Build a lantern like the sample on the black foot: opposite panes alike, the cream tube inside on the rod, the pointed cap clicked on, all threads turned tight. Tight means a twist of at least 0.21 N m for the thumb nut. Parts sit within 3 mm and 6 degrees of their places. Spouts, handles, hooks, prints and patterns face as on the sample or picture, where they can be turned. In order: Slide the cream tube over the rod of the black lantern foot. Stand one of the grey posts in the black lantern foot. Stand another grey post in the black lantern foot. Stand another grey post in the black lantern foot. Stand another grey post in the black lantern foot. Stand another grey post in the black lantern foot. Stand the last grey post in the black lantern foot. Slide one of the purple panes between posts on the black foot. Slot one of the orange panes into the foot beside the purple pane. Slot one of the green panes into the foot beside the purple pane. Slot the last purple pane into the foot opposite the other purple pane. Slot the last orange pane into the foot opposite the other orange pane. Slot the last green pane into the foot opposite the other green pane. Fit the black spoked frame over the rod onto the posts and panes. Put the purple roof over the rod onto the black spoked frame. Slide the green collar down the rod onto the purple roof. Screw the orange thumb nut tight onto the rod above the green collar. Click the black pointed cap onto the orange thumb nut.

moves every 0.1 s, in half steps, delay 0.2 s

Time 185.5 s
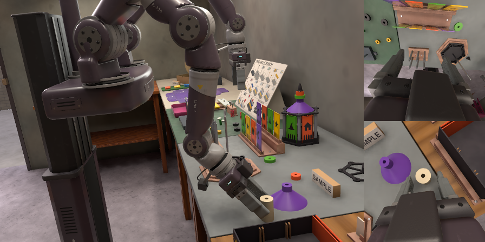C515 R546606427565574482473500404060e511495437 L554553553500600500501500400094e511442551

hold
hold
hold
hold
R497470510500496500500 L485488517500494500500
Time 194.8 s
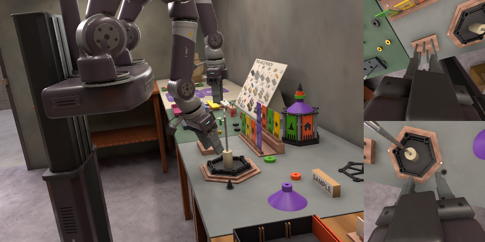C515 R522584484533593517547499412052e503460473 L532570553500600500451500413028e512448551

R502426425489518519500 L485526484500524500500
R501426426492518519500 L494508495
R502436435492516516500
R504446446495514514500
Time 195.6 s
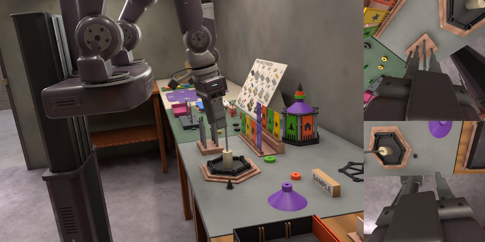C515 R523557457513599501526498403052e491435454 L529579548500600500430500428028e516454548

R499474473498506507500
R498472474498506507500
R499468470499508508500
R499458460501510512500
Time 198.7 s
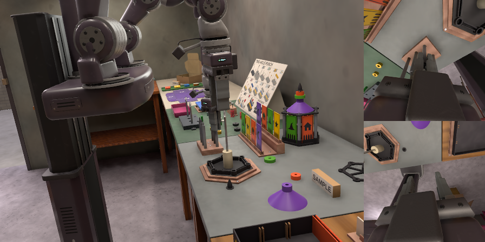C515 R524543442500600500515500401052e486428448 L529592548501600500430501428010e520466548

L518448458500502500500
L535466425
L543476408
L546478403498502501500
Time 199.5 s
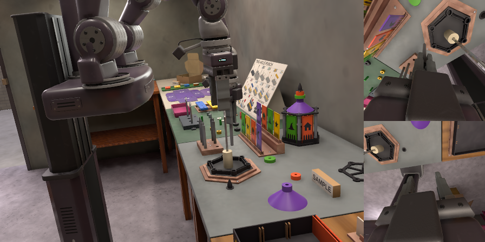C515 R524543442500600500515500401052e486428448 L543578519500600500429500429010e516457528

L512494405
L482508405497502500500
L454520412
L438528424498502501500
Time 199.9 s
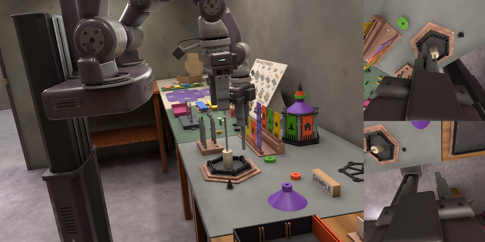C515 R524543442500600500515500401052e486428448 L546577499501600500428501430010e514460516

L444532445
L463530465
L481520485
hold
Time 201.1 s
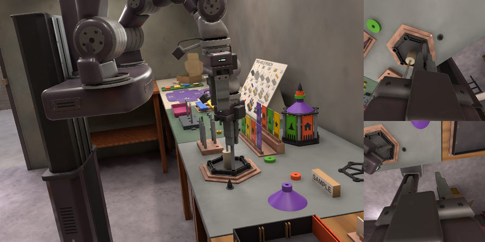C515 R524543442500600500515500401052e486428448 L535585486500600499428500431010e510466505

L497510502
L498510501
L498510501
L498510501
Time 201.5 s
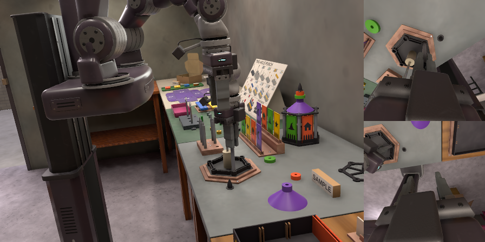C515 R524543442500600500515500401052e486428448 L535587486500600499428500431010e510468505

L497510502
L497508502
hold
L498500501
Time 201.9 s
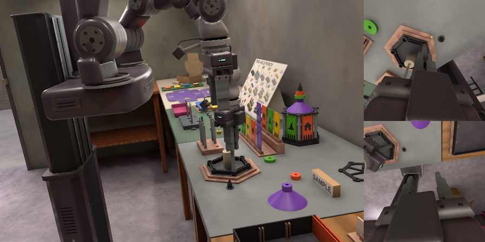C515 R524543442500600500515500401052e486428448 L535590486501600499428500431010e511470504

hold
hold
L498500501500500500518
hold
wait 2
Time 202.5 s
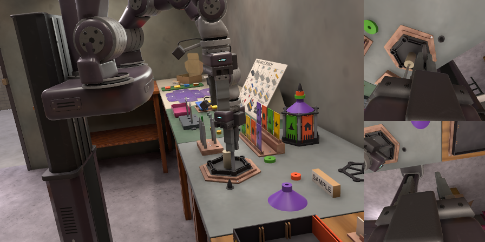C515 R524543442500600500515500401052e486428448 L535590486500600500428500431028e511470504

L497486502
L497456502
L501428507
L504408522500504500500
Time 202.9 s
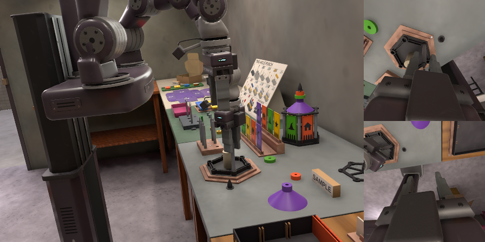C515 R524543442500600500515500401052e486428448 L535588486500600500428500431028e510467505

L506402541500506500500
L509400554500508500500
L511404563501510502500
L507410568503510500500
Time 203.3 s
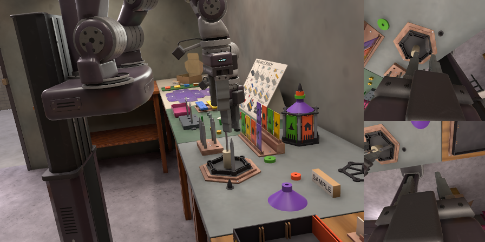C515 R524543442500600500515500401052e486428448 L536569491501600499426500433028e505450514

L498434575503510500500
L479484584501510502500
R498498501 L464530591501510502500
L457550592503510500500
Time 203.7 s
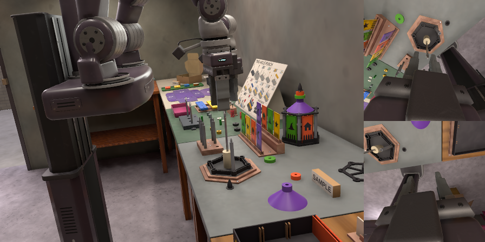C515 R524543442500600500515500401052e486428448 L537553506501600499421500439028e500439526

L454558591502510499500
L455560588502510499500
L453558587501510502500
L452558588501510502500
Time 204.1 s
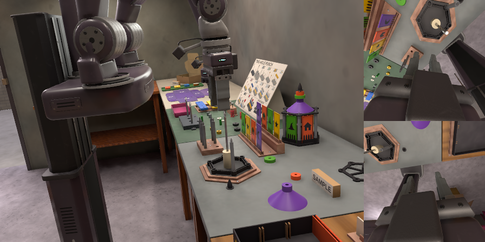C515 R524543442500600500515500401052e486428448 L528564525501600499417500445028e504443534

L457564582502508499500
L463578567502506499500
L474582545500504500500
L487572523
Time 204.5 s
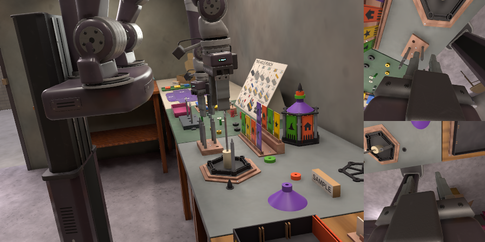C515 R524543442500600500515500401052e486428448 L519578542501600500413501450028e512454544

L492554506
L497526500
L497506500
hold
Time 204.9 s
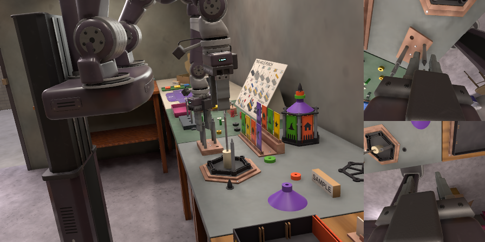C515 R524543442500600500515500401052e486428448 L517592547500600500413500451028e517465547

hold
hold
hold
L500500500
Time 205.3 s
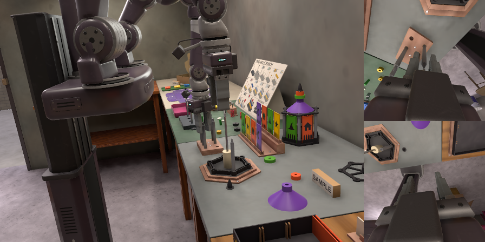C515 R524543442500600500515500401052e486428448 L517592547501600500413500451028e516465547

hold
hold
L498498501500500500472
hold
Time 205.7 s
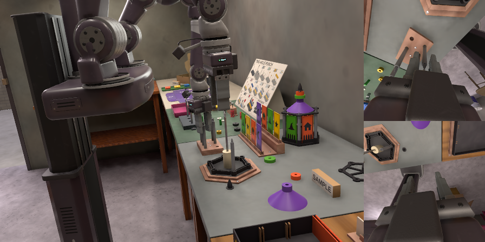C515 R524543442500600500515500401052e486428448 L517592547501600500413500451028e517465547

hold
hold
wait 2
L498472501
L502448493500502500500
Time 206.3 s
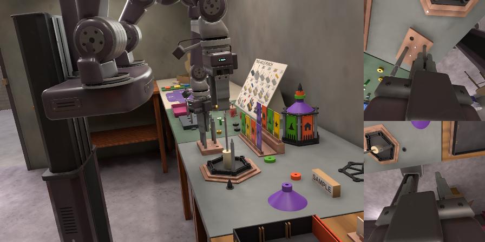C515 R524543442500600500515500401052e486428448 L517592547500600500413500451010e517465547

L520450464500506500500
Re502500499 L537468433500508500500e505472441
Re500500500 L550476418500510500500e526480429
L552480414500510500500
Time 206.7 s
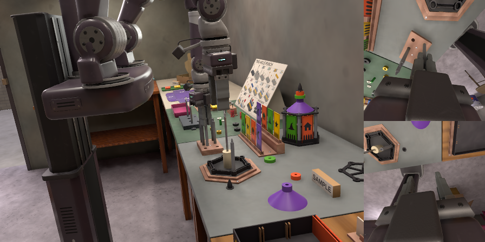C515 R524543443500600500515500401052e486428448 L522583540500600500411500454010e514457540

L552482414500510500500
L551480415500510497500
L549480414499510498500
L548480412500510500500
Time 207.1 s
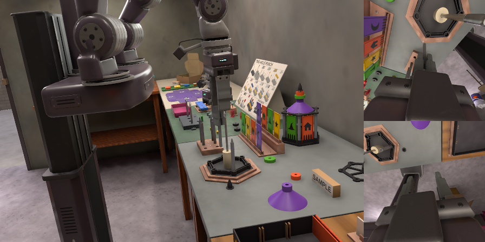C515 R524543442500600500515500401052e486428448 L533579522501600501408501461010e515455527

L549480414500510500500
L550486418499510498500
L542510430497510500500
L531536448
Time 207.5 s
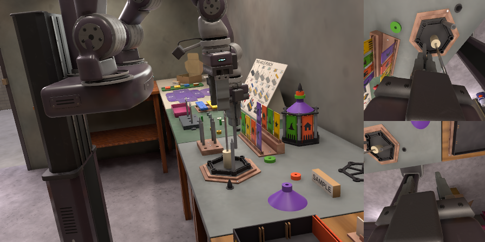C515 R524543442500600500515500401052e486428448 L544576503500600501405501468010e515457517

L515544473499504498500
L504538492499502498500
L498520501
L498506504
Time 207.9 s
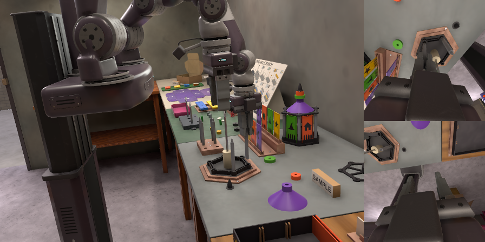C515 R524543442500600500515500401052e486428448 L549584496500600501404500472010e518466512

hold
hold
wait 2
L497498502
hold
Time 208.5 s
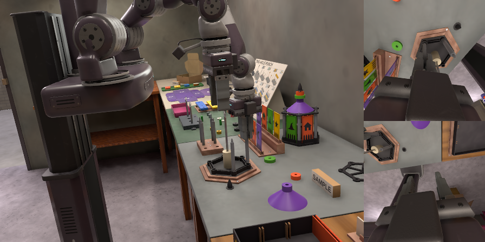C515 R524543442500600500515500401052e486428448 L548585496500600500404500471010e518467512

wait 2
L498500501
L498504501
L498506501
L497508500
L497510500
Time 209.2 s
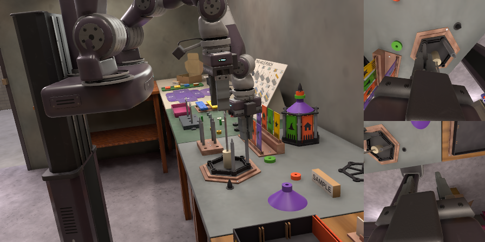C515 R524543442500600500515500401052e486428448 L548586496500600500404500471010e518468512

L498510501
L497510502
L497510502
L497510502
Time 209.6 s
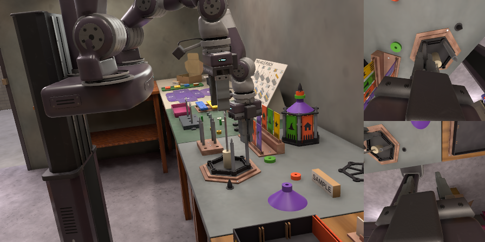C515 R524543442500600500515500401052e486428448 L548588496500600500404501471010e519470512

L498508501
L498504501
hold
hold
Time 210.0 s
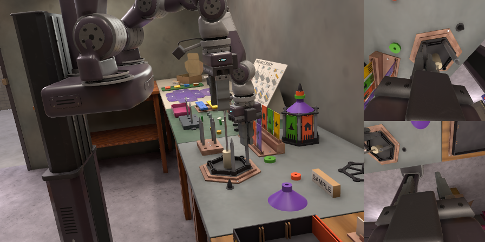C515 R524543442500600500515500401052e486428448 L548590496500600500404500471010e519471512

hold
hold
hold
hold
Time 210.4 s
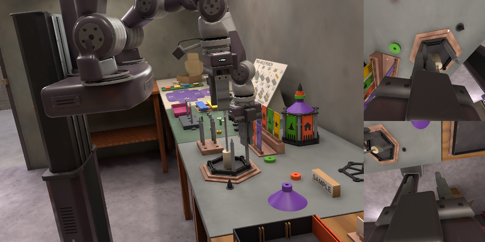C515 R524543442500600500515500401052e486428448 L548590496500600500404501471010e519471512

hold
hold
hold
L498500501498500501518
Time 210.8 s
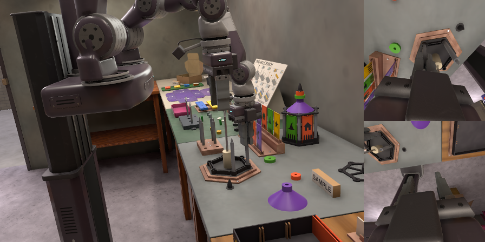C515 R524543442500600500515500401052e486428448 L548590496500600500404501471010e519471512

hold
hold
hold
L497494502
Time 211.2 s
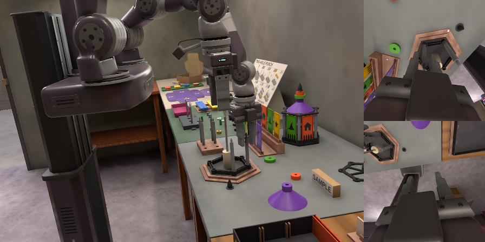C515 R524543442500600500515500401052e486428448 L548590496500600500404500471028e519472512

L497470502
L498442504
L493432518
L485436539500504500500
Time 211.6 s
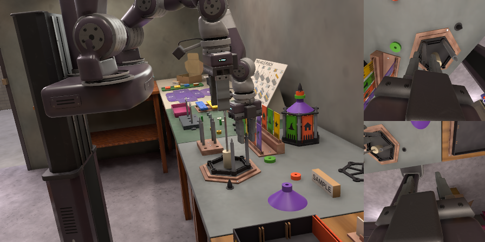C515 R524543442500600500515500401052e486428448 L548584496500600500404500471028e518466513

L476458567500506500500
L468480593500508500500
L465494605500510500500
L465494608500510500500
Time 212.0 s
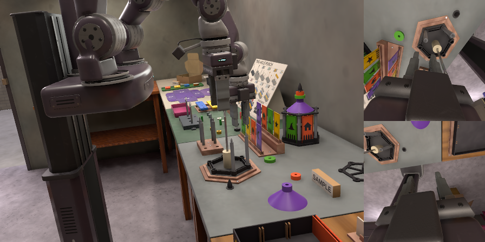C515 R524543442500600500515500401052e486428448 L544575509500600499403500475028e515455521

L464494607503510500500
L463496605503510500500
L463496605500508500500
L464496607500508500500
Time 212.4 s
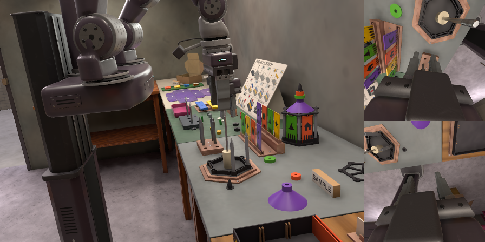C515 R524543442500600500515500401052e486428448 L537574531501600499402500482028e515451536

L464504604503510500500
L466516597503510500500
L476548570
Re500500500 L487580538e526574533
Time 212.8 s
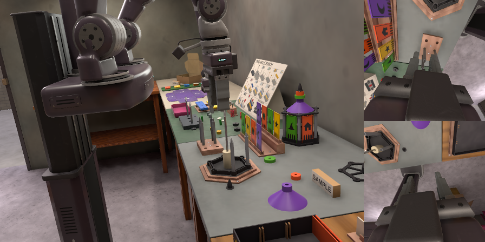C515 R524543442500600500515500401052e486428448 L529575553501600499401500489028e514450552

Re502500499 L493582513500502500500e517580515
Re502500499 L495564504e504564505
Re503500498 L497534500e498536501
Le498514501
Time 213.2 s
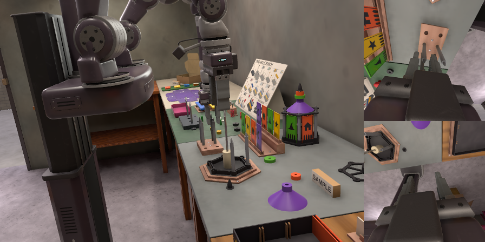C515 R524543442500600500515500401052e486428448 L528591558500600500400500490028e518465556

hold
hold
hold
hold
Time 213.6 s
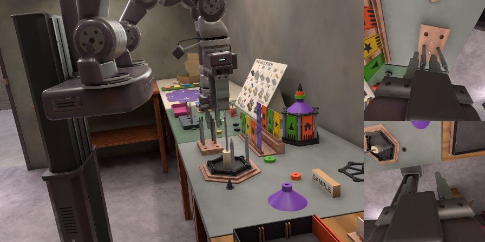C515 R524543442500600500515500401052e486428448 L527592558500600500400500490028e517466556

hold
L499500498
hold
hold
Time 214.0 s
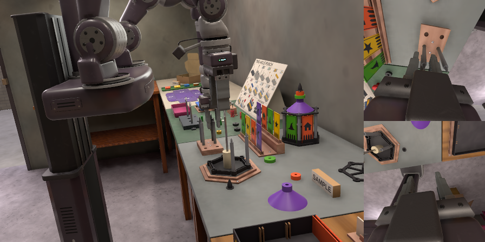C515 R524543442500600500515500401052e486428448 L528593558500600500400500490028e517467556

L500498500500500500472
hold
hold
hold
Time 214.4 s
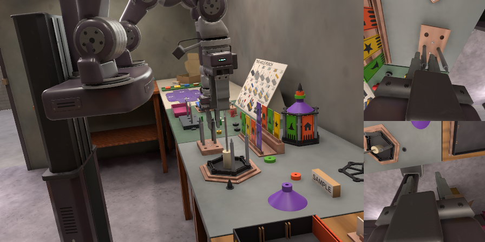C515 R524543442500600500515500401052e486428448 L528593558500600500400500490010e517467556

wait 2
L497470500
L496440498
L496420488
L494418472500502500500
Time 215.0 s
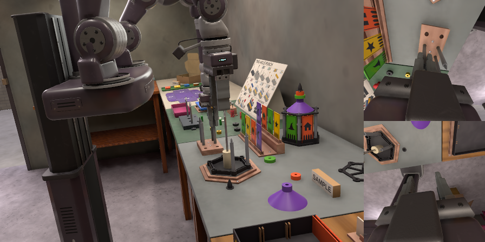C515 R524543442500600500515500401052e486428448 L528587557501600500400501490010e515461556

L492444441500504500500
L487476411498506501500
L484494398498508501500
L486498394500508500500
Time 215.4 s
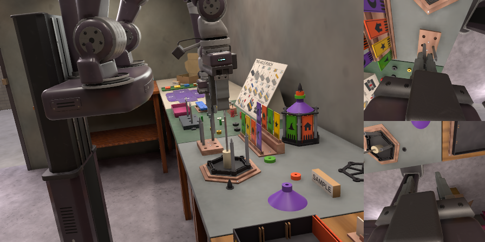C515 R524543442500600500515500401052e486428448 L526575546501600500400501493010e509450546

L486498394500508500500
L485498395497506500500
L483500394497506500500
L483500397497508500500
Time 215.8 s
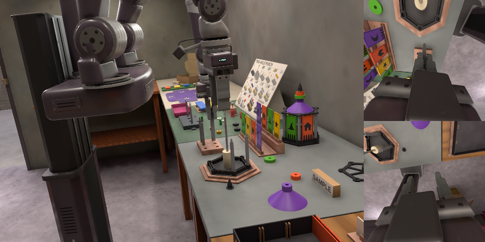C515 R524543442500600500515500401052e486428448 L524575524501600501400501498010e506450529

L483500394498508501500
L484502398498506501500
L485520413497506500500
L488540433497506500500
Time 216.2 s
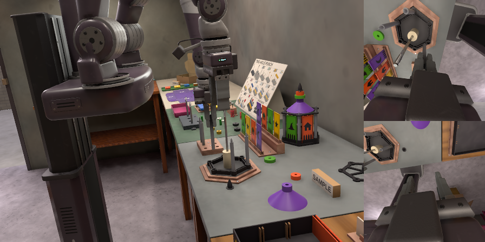C515 R524543442500600500515500401052e486428448 L521575502501600501400501503010e502452514

L492546461
L496538485
L497522500
hold
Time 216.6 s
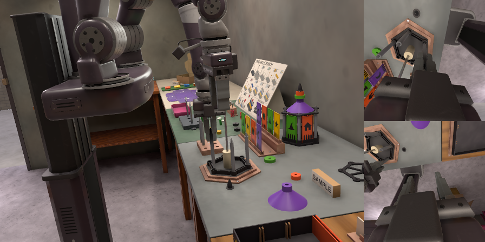C515 R524543442500600500515500401052e486428448 L520584492501600500400500506010e503461506

hold
hold
hold
hold
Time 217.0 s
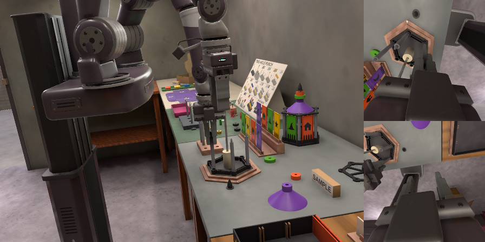C515 R524543442500600500515500401052e486428448 L520585492501600500400501506010e503461506

L500502503
L498504504
L497506502
L497508502
L498510501
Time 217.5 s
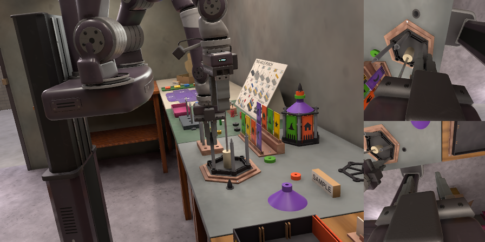C515 R524543442500600500515500401052e486428448 L520586492501600500400501506010e503462506

L498510501
L498510501
L498510501
L498510501
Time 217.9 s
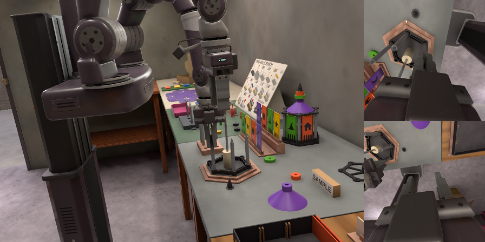C515 R524543442500600500515500401052e486428448 L520588492501600500400501506010e504464505

L497508502
L497504502
hold
hold
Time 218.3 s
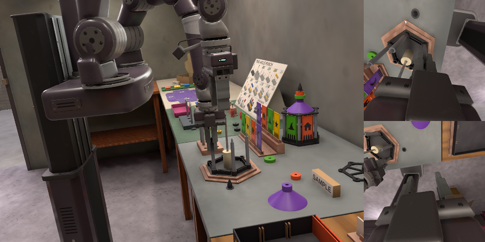C515 R524543442500600500515500401052e486428448 L520590492501600500400501506010e505466505

L498500501498500501518
hold
hold
hold
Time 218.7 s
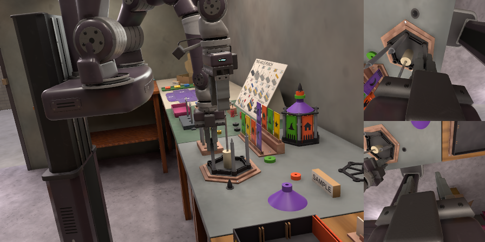C515 R524543442500600500515500401052e486428448 L520590492500600499400500506010e505466505

hold
hold
L498488501
L498460501
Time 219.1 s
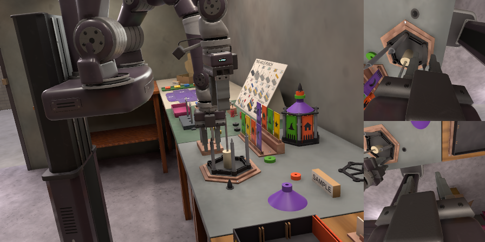C515 R524543442500600500515500401052e486428448 L520590492500600499400500506028e505466505

L496438508
L496432524500498500500
L496442546500494500500
L495466575500490500500
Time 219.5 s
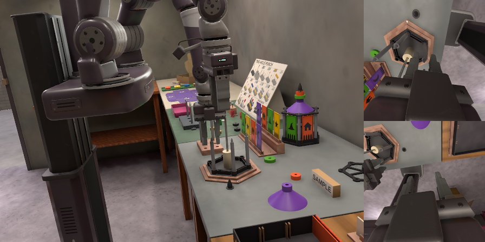C515 R524543442500600500515500401052e486428448 L520582493500600499400501505028e502457509

L494490596500490500500
L492500607503490500500
L492502610503488500500
L491500606500488500500
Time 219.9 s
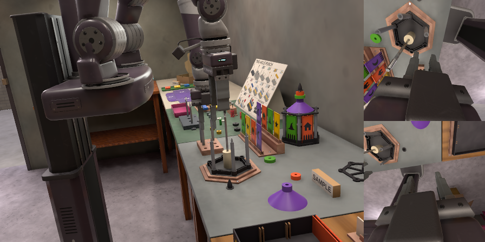C515 R524543442500600500515500401052e486428448 L519576510501600499400501499028e503451521

L489500607500488500500
L491500606500488500500
L491502609503488500500
Re498500501 L489506610503488500500e538502585
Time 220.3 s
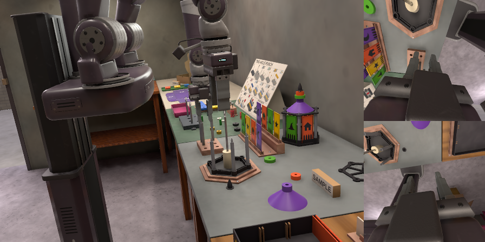C515 R524543442500600500515500401052e486428448 L518576532500600499400500490028e504450538

L490524594500490500500e540518578
L495556565500494500500
L498572537
L499564516502498499500
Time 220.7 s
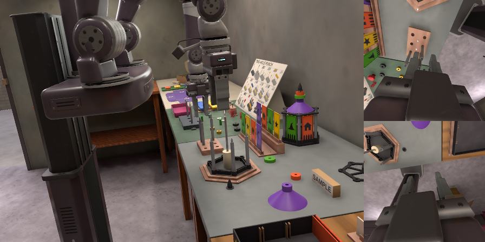C515 R524543442500600500515500401052e485429448 L516580553500600499402500482028e511455554

L497548502
L496522498
hold
hold
